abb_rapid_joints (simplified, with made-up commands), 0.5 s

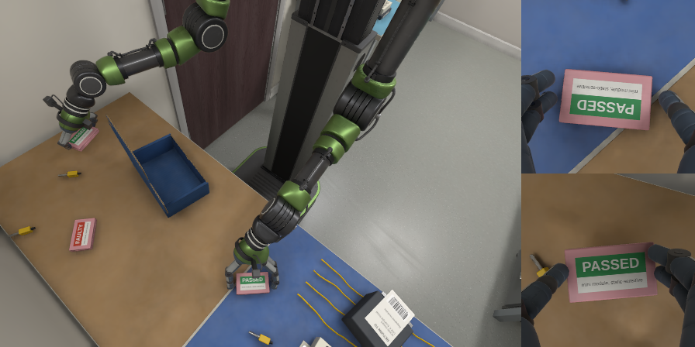R joints 20 11 76 10 -44 128, 592 -444 894, 9 -41 -91, -95 -31 5, 81, tips 0 -48 145, 12 46 147, -12 53 146. L joints 1 2 73 21 -31 105, 580 261 825, 36 39 -85, 67 -74 -6, 102, tips 0 60 146, 12 -59 147, -12 -59 147. Torso joints 776. Base. Camera 713 294 1620, -46 -25 -85, -61 79 10
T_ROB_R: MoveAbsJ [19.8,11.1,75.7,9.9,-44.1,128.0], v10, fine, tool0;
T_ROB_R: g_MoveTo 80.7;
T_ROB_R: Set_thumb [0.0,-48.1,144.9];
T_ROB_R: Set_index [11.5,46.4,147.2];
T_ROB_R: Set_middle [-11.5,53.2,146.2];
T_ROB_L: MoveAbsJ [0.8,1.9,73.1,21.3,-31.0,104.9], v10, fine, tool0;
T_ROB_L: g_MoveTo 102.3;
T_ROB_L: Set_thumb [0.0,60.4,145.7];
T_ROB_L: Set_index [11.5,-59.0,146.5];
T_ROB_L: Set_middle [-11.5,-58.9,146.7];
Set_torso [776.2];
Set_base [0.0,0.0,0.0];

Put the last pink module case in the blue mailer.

T_ROB_R: MoveAbsJ [19.8,11.1,75.8,9.9,-44.1,128.0], v10, fine, tool0;
T_ROB_R: g_MoveTo 66.2;
T_ROB_R: Set_thumb [0.0,-13.0,138.1];
T_ROB_R: Set_index [11.5,19.1,143.1];
T_ROB_R: Set_middle [-11.5,18.7,142.3];
T_ROB_L: MoveAbsJ [0.8,1.9,73.0,21.3,-30.9,104.7], v10, fine, tool0;
T_ROB_L: g_MoveTo 73.5;
T_ROB_L: Set_thumb [0.0,47.2,145.7];
T_ROB_L: Set_index [11.5,-44.8,146.5];
T_ROB_L: Set_middle [-11.5,-45.0,146.7];
Set_base [0.0,-0.1,0.0];
